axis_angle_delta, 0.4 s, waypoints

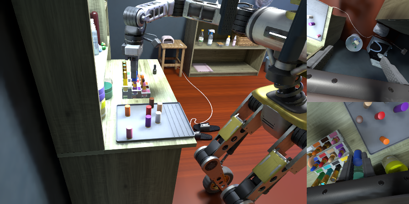R 498 -249 140, 0 0 -100, 43 90 1, 19. L 460 241 407, 0 0 -100, 0 100 0, 110. Base. Camera 680 458 469, -30 -79 -53, -94 33 5

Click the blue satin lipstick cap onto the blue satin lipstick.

right position: -3.5 -15.6 3.6; rotation: -0.81 0.56 -0.18 0.2; gripper: 0.9
left position: 0.0 0.0 0.0
base: 0.0 0.0 0.0
